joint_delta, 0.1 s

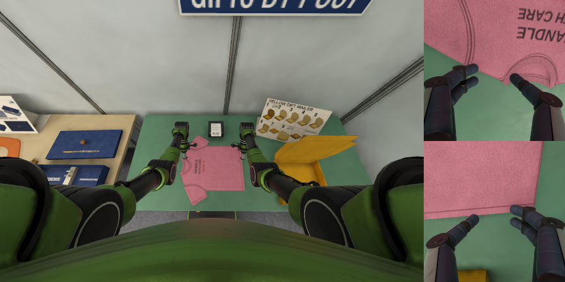R joints -1 21 52 1 -113 2, 496 -209 51, 0 0 -100, 100 -1 0, 50, tips 0 -34 146, 12 33 146, -12 33 146. L joints -5 22 50 3 -112 4, 502 182 51, 0 0 -100, -100 1 0, 50, tips 0 34 146, 12 -34 146, -12 -34 146. Torso joints 806. Base. Head 0 62. Camera 99 0 993, 47 0 -88, 0 -100 0

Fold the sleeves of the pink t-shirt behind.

R498513464501524501501t500500500i500500500m500500500 L500512466500523499501t500500500i500500500m500500500
